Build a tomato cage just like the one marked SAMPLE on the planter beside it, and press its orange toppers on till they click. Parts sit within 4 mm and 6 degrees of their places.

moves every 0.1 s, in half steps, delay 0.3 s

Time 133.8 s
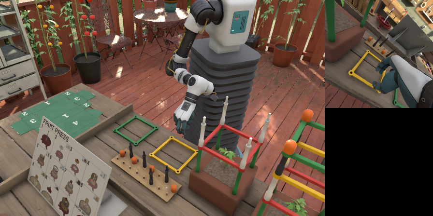C536 R528694466500600500436500423030t515524624i523570625m506569625r490540566l479539560e524657563

hold
R502498498
hold
R502498500
hold
hold
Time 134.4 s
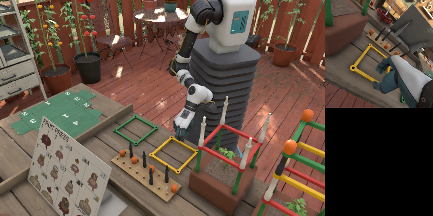C536 R528700466500600500436500423030t515524624i523570625m506569625r490540566l479539560e526657564

hold
hold
R504498498
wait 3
R502514498
R502530496
R502544496
R502544496
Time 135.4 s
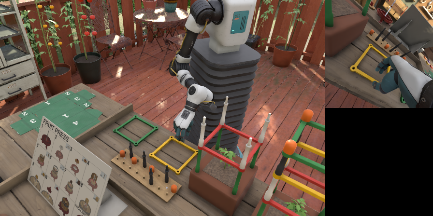C536 R528702466500600500436500423030t515524624i523570625m506569625r490540566l479539560e527657564

R502540498
R502532500
R502520500
R502508500
hold
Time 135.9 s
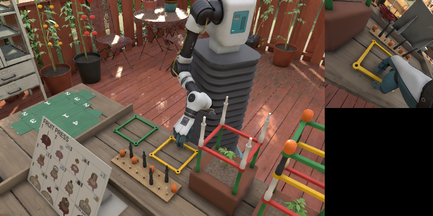C536 R528712465500600500436500423030t515524624i523570625m506569625r490540566l479539560e529658564

hold
Rt501500500
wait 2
R500498502t501505500i500495500m500496500
R500498504500502502500
Rt500504500i500495500m500496500
Rt500504500i500495500m500496500
Ri500495500m500496500
